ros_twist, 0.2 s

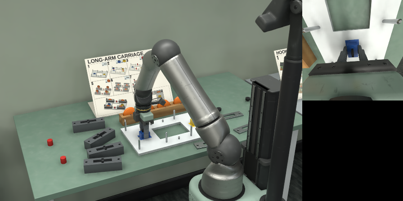R 144 -470 30, 1 0 -100, 0 100 0, 31. Base. Camera 704 950 959, -35 -82 -45, -92 40 -3

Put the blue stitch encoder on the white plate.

twist: {linear: {x: 0.000, y: 0.000, z: 0.000}, angular: {x: 0.00, y: 0.01, z: 0.00}}
gripper: {position: 0.044}
cmd_vel: {linear: {x: 0.000, y: 0.000}, angular: {z: 0.00}}
